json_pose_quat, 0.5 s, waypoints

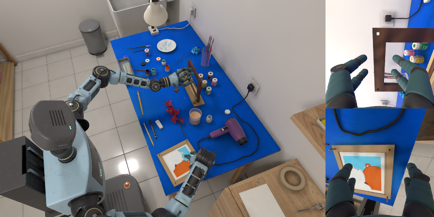R 550 -94 62, -3 21 -98, 12 -97 -21, 112, tips 19 -66 131, 19 66 131, -19 67 131, -19 -66 131. L 726 377 193, 100 -6 0, 0 0 -100, 54, tips 19 35 131, 19 -35 131, -19 -35 131, -19 35 131. Base. Camera 305 -428 1185, 16 54 -83, 94 -34 -5
{"right": {"position": [0.550, -0.094, 0.062], "rotation": [0.106, -0.992, -0.064, 0.009], "gripper": 0.112, "thumb": [0.019, -0.066, 0.131], "index": [0.019, 0.066, 0.131], "middle": [-0.019, 0.067, 0.131], "ring": [-0.019, -0.066, 0.131]}, "left": {"position": [0.726, 0.377, 0.193], "rotation": [0.486, -0.483, 0.515, -0.515], "gripper": 0.054, "thumb": [0.019, 0.035, 0.131], "index": [0.019, -0.035, 0.131], "middle": [-0.019, -0.035, 0.131], "ring": [-0.019, 0.035, 0.131]}, "base": [0.000, 0.000, 0.000]}

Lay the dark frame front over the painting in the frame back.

{"right": {"middle": [-0.019, 0.066, 0.131]}, "left": {"position": [0.742, 0.376, 0.194], "rotation": [0.486, -0.484, 0.514, -0.515], "gripper": 0.033, "thumb": [0.019, 0.029, 0.131], "index": [0.019, -0.027, 0.131], "middle": [-0.019, -0.027, 0.131], "ring": [-0.019, 0.027, 0.131]}}
